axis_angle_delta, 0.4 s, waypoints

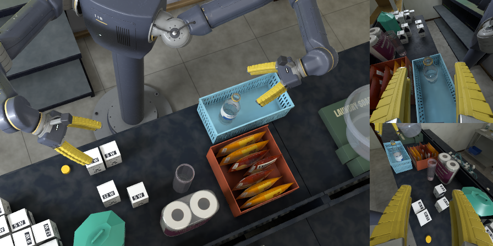R 608 177 318, -16 80 -57, 98 20 0, 87. L 195 573 239, 46 -70 -54, -84 -55 0, 98. Camera 908 470 1500, -37 -5 -93, -35 93 9

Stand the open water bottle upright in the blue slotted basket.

done
